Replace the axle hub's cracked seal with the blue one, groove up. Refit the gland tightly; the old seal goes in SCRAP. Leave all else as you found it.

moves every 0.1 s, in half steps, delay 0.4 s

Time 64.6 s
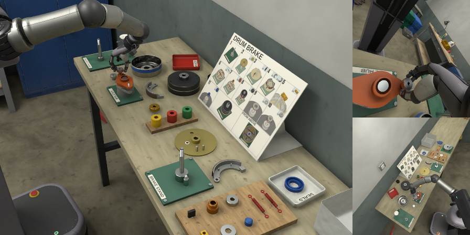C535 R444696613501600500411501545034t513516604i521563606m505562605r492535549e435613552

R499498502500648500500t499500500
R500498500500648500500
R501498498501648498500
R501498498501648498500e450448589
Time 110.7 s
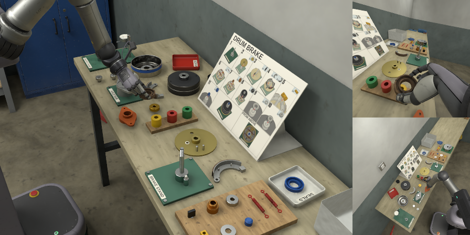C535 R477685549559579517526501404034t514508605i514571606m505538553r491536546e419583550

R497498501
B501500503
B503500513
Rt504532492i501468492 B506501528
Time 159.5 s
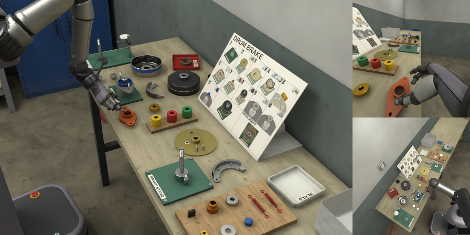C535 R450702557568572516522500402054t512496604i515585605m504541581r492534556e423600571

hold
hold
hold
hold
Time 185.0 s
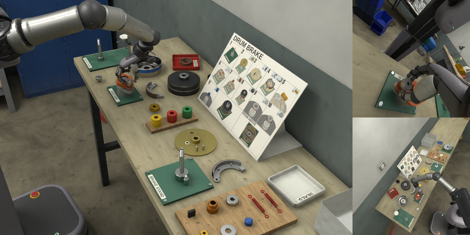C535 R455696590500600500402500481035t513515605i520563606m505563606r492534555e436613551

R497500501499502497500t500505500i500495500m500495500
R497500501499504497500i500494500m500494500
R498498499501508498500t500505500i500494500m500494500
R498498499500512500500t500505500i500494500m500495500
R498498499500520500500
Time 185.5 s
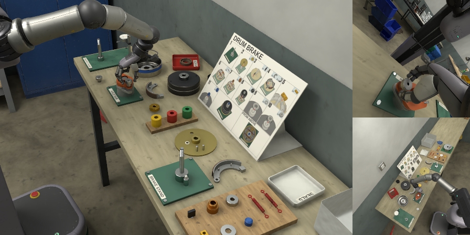C535 R455696590500600500403500475033t513516605i520562606m505562606r492534555e436614552

R497498501500530500500t500503499i500497499m500497499
R497498501500552500500t501510497i499494498m500494497r500500499
R497498501500574500500t502517495i499491497m499491496r500500497
R498498499500606500500t502518495i498490497m499491496
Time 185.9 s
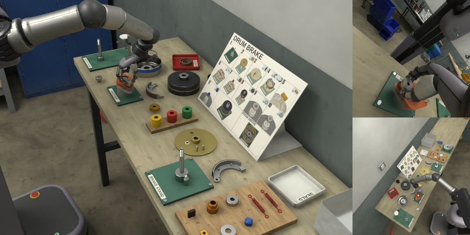C535 R455696590500600500402500479023t513520605i520556606m506557606r492534555e436613551

R498498499500630500500t502518495i498490497m499491497
R497498501500648500500r500500498
R497498501502654501500t503518495r500500498
R497498501502658501500r500500498e470444412
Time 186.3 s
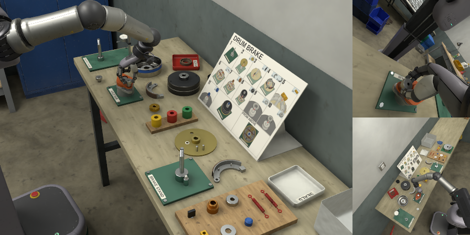C535 R455696590500600500400500509020t512522604i521555605m505555605r492534553e436612545

R497498501502658501500
R497498501500658500500r500500498
R497498501500658500500
R497498501500658500500
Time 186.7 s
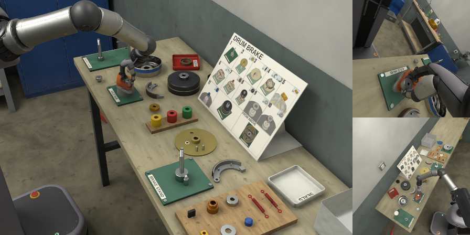C535 R455696590500600500437500578020t512522604i520555605m504555605r492534551e434605528

R499498502501658498500t504519494r500501499e484460537
R500498500499658497500
R498498499498658499500e497480587
R498498499498656499500r500501499
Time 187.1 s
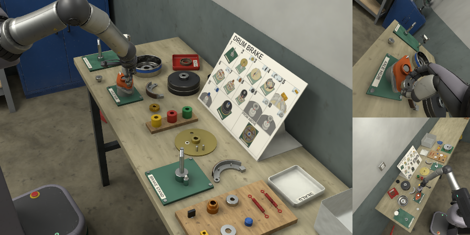C535 R455696590499600500519500598020t511522604i520554605m504555605r492534549e429596524

R497498501498656499500
R497498501499656497500e498514609
R497498501499658497500
R497498501498658499500
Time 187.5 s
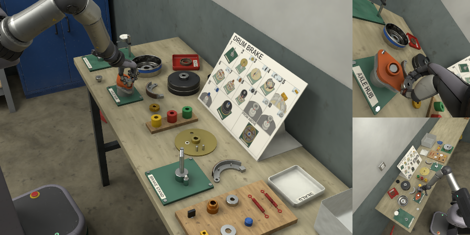C535 R455696590499600501588500547020t512522604i520555605m504555605r492535548e428592536

R497498503500658500500
R497498503500656500500
R497498503500656500500
R497498503502658501500
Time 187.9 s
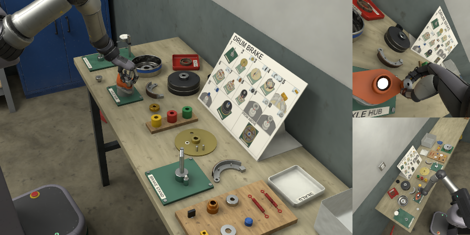C535 R456696589501600500588500453020t513521604i520555605m504554605r492536547e428595552

R497498503502658501500
R497498503502658501500
R497498501500654500500
R497498501500636500500
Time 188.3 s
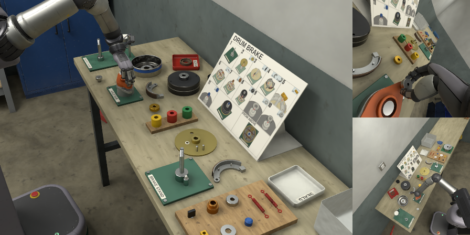C535 R455696589501600500532500405020t513522604i520555605m504554605r492536547e430604560

R497498501500610500500
R497498501500570500500
R497498501500536500500
hold
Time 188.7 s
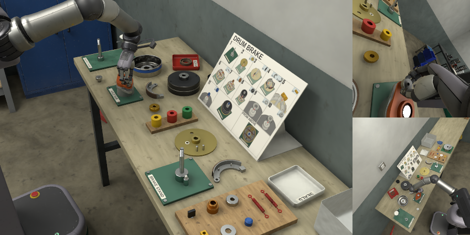C535 R455696590500600500448500415020t513522604i520555605m504554605r492536547e434613558

hold
hold
R497498501500492500500t501514496i499492498m501494498
R497498501500482500500t500505499i500497499m500498499
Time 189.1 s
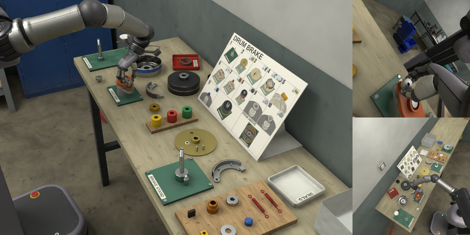C535 R455696590500600500419500442020t513522604i520555605m504554605r492536547e435615556

R497498501500458500500t500499500i500501500m500501500
R497498501501434498500t500498500i500502500m499502500
R497498501501398498500t500497500i499503500m500503500
R497498501500370500500t500496500i500504500m500504500e479458525
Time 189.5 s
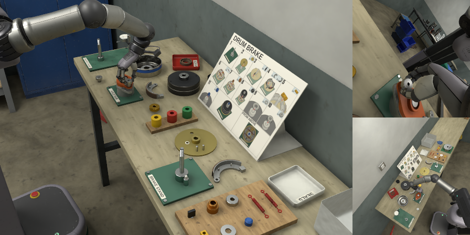C535 R455696590500600500419500441020t513522604i520555606m505555605r492536547e435615556

R498498499498350499500t500495500i500506500m500507500r500499504
R498498499498344499500t500497500m501505500r500498505
R498498499498340499500i500502500r500498505
R497496501498340499500r500499504
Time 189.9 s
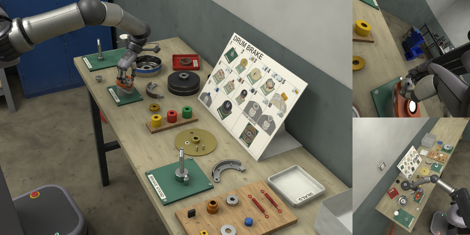C535 R455696590500600501448501415026t513519604i520558606m504558606r492536547e433611559

R497496501498340499500r500500503
R497496501500340500500
R496498501500340500500r500500501
R496498501500340500500r500500501
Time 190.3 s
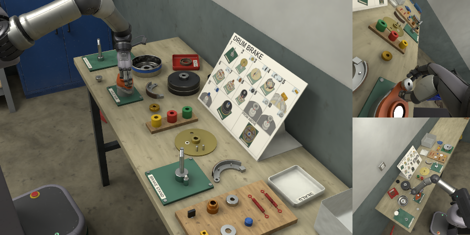C535 R456696589500600500531500405035t513515604i520563606m505563606r492534552e430602558

R495498503498340499500
R495498503498340499500
R493500502500338500500
R494500500500338500500
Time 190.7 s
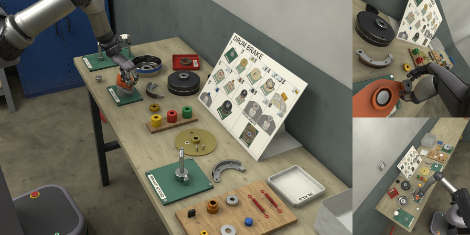C535 R456696590500600500594500465035t513515604i520563606m505563606r492534555e428593548

R496500501500338500500
R496498499499340497500
R499500497499340497500e518548458
R499500497498340499500
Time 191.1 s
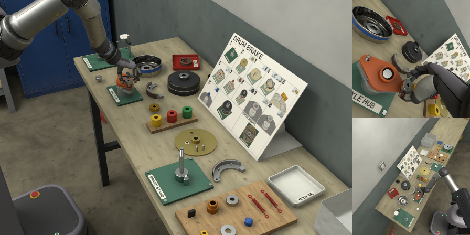C535 R456696590500600500586500551035t513515604i520563606m505563606r492534555e428592532

R499500497500338500500
R499498497499338502500
R497498497499340502500
R496498499497340501500
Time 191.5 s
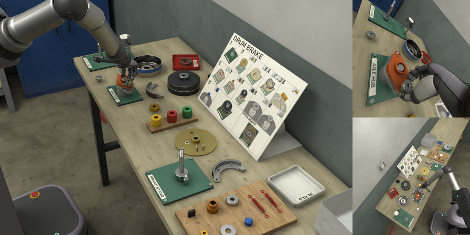C535 R455696590501600500515500599035t513515604i520563606m505563606r492534555e430598524

R496498501499340502500
R496498501499342502500
R496496501499362502500
R496496501499388502500
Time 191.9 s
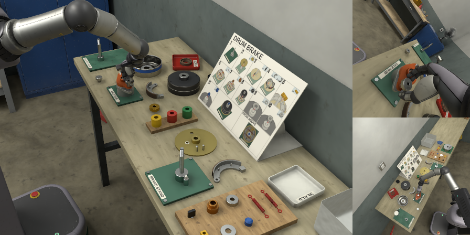C535 R456696590501600500432501573035t513515604i520563606m505563606r492534555e436608533

R496496501500430500500
R496498499500464500500
hold
hold
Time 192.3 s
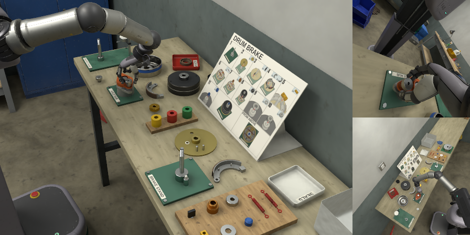C535 R456696590500600500400500498035t513515604i520563606m505563606r492534555e436614548

hold
R497498501498500499500
hold
hold
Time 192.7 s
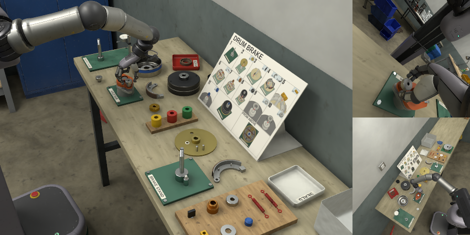C535 R455696590500600501403500476035t513515604i520563606m505563606r492534555e436614551

hold
R497498501500502500500t500505500i500494500m500494500
R497498501500504500500
R497498501500508500500t499505500i500494500m500494500
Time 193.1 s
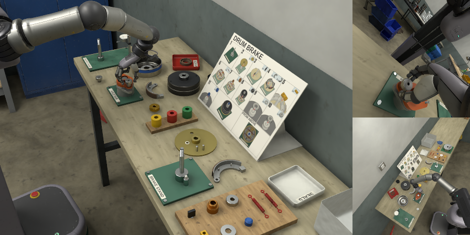C535 R455696590500600500403500475035t513515604i520563606m505563606r492534555e436614551

R497498501500512500500t499504500i500495500m500495500
R496498501500520500500t500504500
R497498501500530500500t500502499i499497499m500498499
R497498501501550498500t501510498i499494498m500495498r500500498
R498498499501574498500t502517495i499491497m500492496
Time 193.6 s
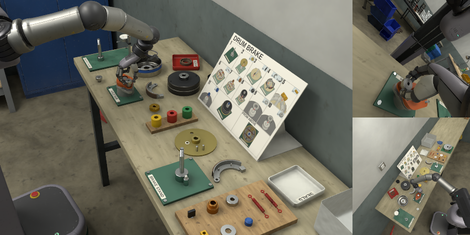C535 R455696590500600500402500478024t513520604i520557606m505557606r492534555e436614551

R498498499501606498500t503518495i499490497m500491496r500500497e500472429
R498498499502630501500t503518495i498489497m499491497
R497496501502648501500r500500498
R497496501502654501500r500500498
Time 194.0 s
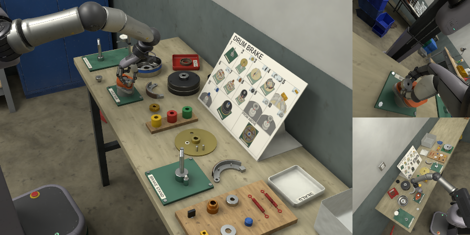C535 R455696590500600500400500497021t512521604i520555605m505556605r492534554e437613546

R497498501502658501500r500500498
R497498501502658501500
R497498501502658501500r500500498
R497496501502658501500
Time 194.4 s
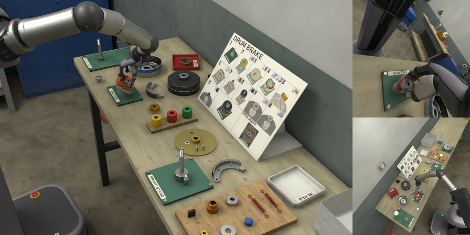C535 R455696590501600500422501562020t512522604i521555605m505555605r492534552e435607532

R497498501500658500500
R497498501500658500500t504519494i498491497r500501498e481452553
R497498501498658499500
R498498499498658499500e492476594
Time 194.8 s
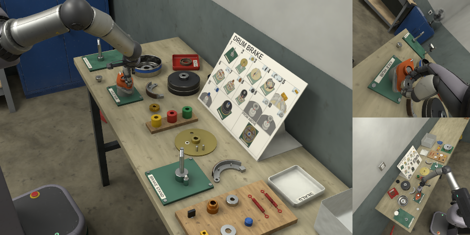C535 R455696590500600500497500600020t512522604i520554605m504554605r492534549e430598523

R498498499498658499500
R498498499499656497500t505519494r500501500
R497498501499656497500
R497498501498656499500e500528595
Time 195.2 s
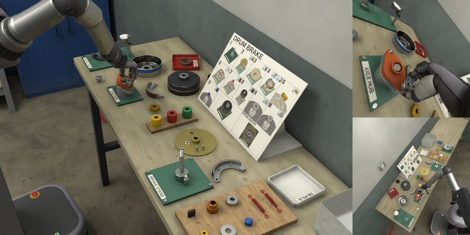C535 R455696590499600501575500566020t511522604i520554605m504555605r492535547e427591533

R497498503500658500500
R497498503500658500500
R497498503500658500500
R497498503500658500500t502519494r499501499
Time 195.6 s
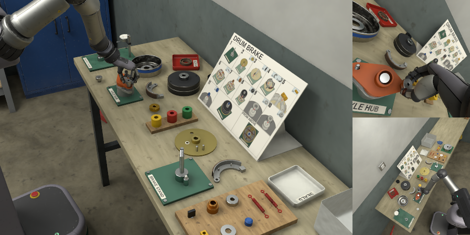C535 R456696589500600500597500474020t513521604i520554605m504554605r492536547e426592551

R497498503502658501500
R497498503502656501500
R497498503502656501500
R497498503502654501500
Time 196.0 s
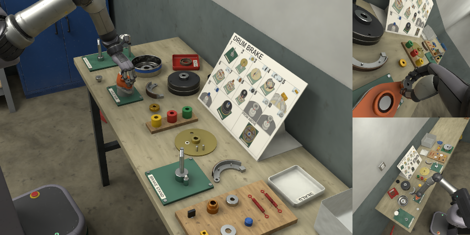C535 R455696589501600500551500414020t513521604i520554605m504554605r492536547e429601560

R499498504500636500500
R499498502500610500500
R497498501500570500500
R497498501
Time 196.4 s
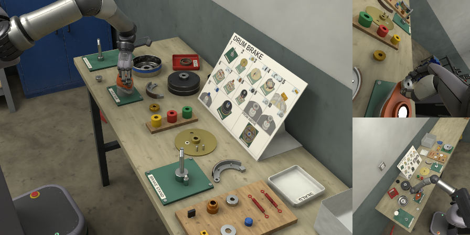C535 R455696589501600500467500406020t513522604i520555605m504554605r491537546e432610560

R497498501500514500500
hold
hold
hold
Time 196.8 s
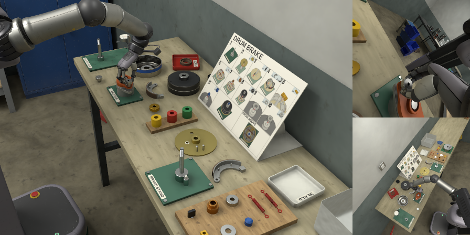C535 R455696590500600500420500440020t513522604i520555605m504554605r491537546e435614556

R497498501500492500500t501509498i499495499m500496499
R497498501500480500500t499500500i500499500m500499500
R497498501500458500500t500498500i500501500m500501500
R497498501500434500500t500498500i500503500m500503500
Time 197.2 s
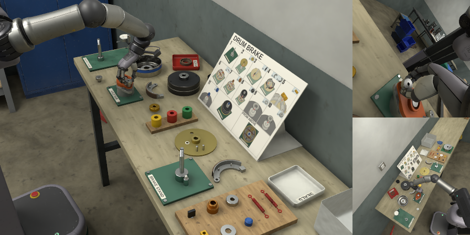C535 R455696590500600500418500443020t513522604i520555605m504554605r491537546e435614556

R497498501501398498500t500497500i500504500m500504500
R497498501500370500500t500494500i500507500m500508500r500499502
R497498501500350500500t500496500i500505500m501506500r501498505
R497498501498344499500t500498500r501498506
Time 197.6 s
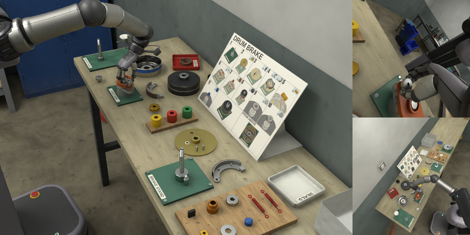C535 R455696590500600500434500424025t513519604i520558606m504557606r491537546e434614558

R497496501498340499500r500498505
R498496499498340499500r500499504
R498496499500340500500r500500503
R497498501500340500500
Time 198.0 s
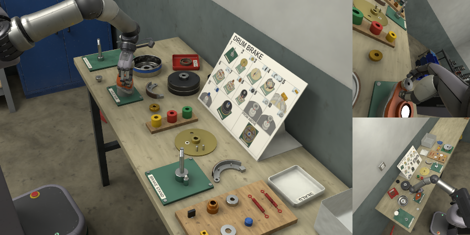C535 R455697590500600500498500400035t513515604i520563606m505563606r492535551e431607560

R496498501500340500500
R496498501498340499500
R494498500500340500500
R495498503500338500500
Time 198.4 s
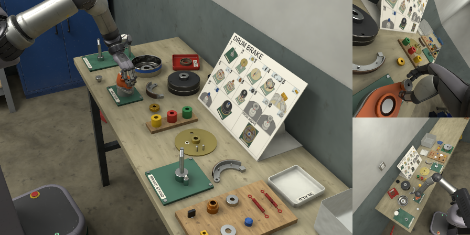C535 R456696590500600500577500436036t513515604i520563606m505564606r492534555e429597554

R495500503500338500500
R495500503500338500500
R496500501501340498500
R496498499501340498500
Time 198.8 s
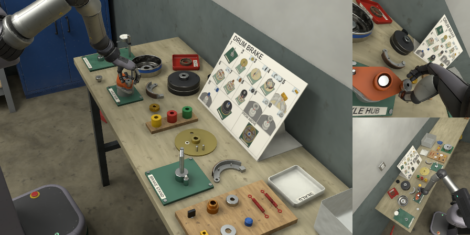C535 R456696590500600500595500530036t513515604i520563606m505564606r492534555e428592540

R497498497499340497500
R497500495498338499500e527556488
R497500495498338499500
R499500497498338499500
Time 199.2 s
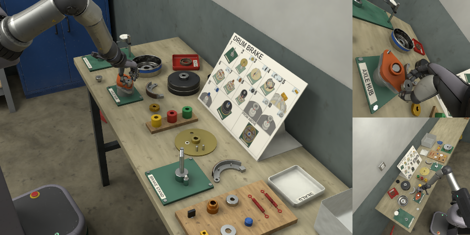C535 R455696590500600501546499589036t513515604i520563606m505564606r492534555e429595526

R498498499499340502500
R496498499499340502500
R496498501499340502500
R496498501499344502500
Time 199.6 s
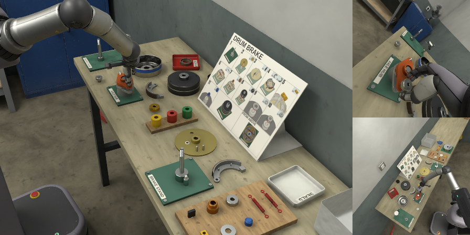C535 R455696590501600500460500591036t513515604i520563606m505564606r492534555e433604526

R496498501497362501500
R496496501497388501500
R496496501499428502500
hold
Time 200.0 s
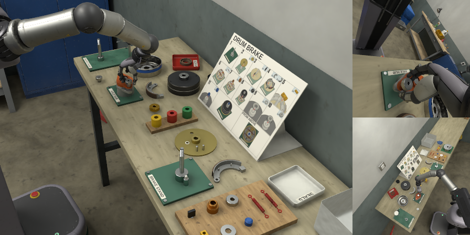C535 R456697590501600501404501526036t513515604i520563606m505564606r492534555e437612541

hold
hold
hold
R496498501499502497500t500504500i500494499m500495499
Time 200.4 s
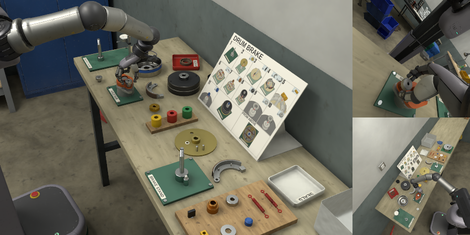C535 R455696590500600500403500477036t513515604i520563606m505564606r492534555e436615551

R496498501499504497500t500505500i500493499m500494499
R496498499499508497500t500505500i500494500m500494500
R498498499500512500500t500504500i500496500m500495500
R498498499500520500500t500504500i500496500m500496500
R497498501500530500500t501506499i500498499m500498499
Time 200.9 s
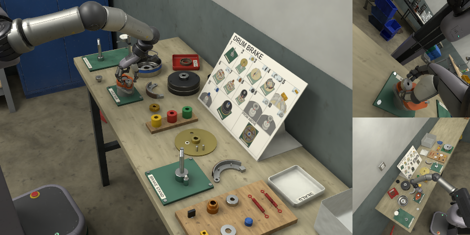C535 R455696590500600500403500476028t513518604i520559605m505560605r492534555e436614551

R497498501500552500500t501512497i499495499m500495498r500500498
R497500501500574500500t502518494i498492497m500492496
R497498501502606501500m500493497r500500497e500474430
R496498501503630499500t503518495i499490497m500491497
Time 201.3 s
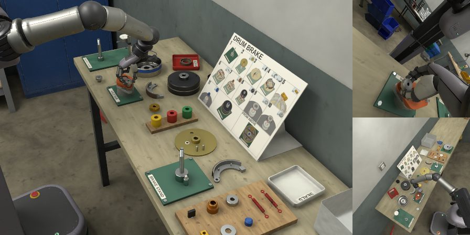C535 R455696590500600500401500483023t512520605i520556606m505556606r492534555e436614550

R497498501500648500500r500500498
R497498501500654500500r500500498
R497498501502658501500r500500498
R497498501502658501500
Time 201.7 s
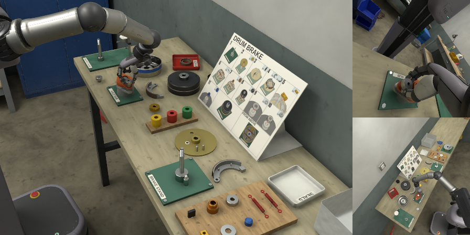C535 R455697590501600500406501535020t512522604i520555605m505555605r492534552e437611540

R497498501502658501500m499492497r500500498
R497498501502658501500
R497498501500658500500
R497498501501658498500t505519494i498492498r500501499e482454549
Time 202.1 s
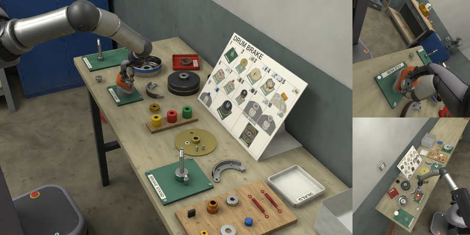C535 R455696590501600499455501590020t512522604i521554605m506555605r492534550e433603525

R498498499499658497500
R498498499499656497500e493478592
R498498499498656499500r500501499
R497498501498656499500
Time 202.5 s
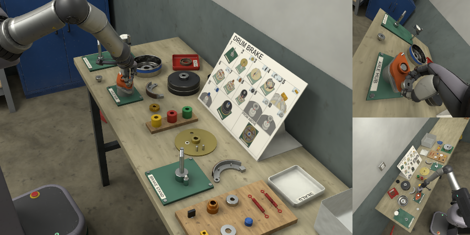C535 R455696590499600500540500591020t511522604i521554605m505555605r492534549e428594527

R497498501498658499500e495514610
R497500503499658497500
R497500503501658498500
R497500503500656500500
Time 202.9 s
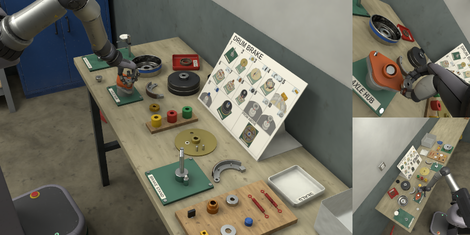C535 R455696589500600501596500528020t513522604i520555605m505555605r492536548e427591542

R497500503500656500500
R497500503502656501500
R497500503502658501500
R497500503502658501500
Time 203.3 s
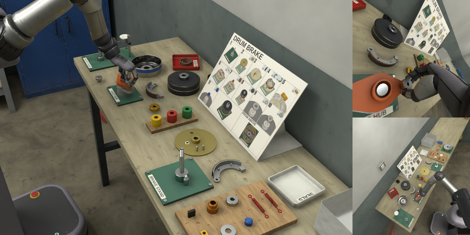C535 R455696589501600500583499444020t513522604i520555605m505554605r492536547e427596556

R497500501502658501500
R499500502502654501500
R499498502502636501500
R499498502500610500500
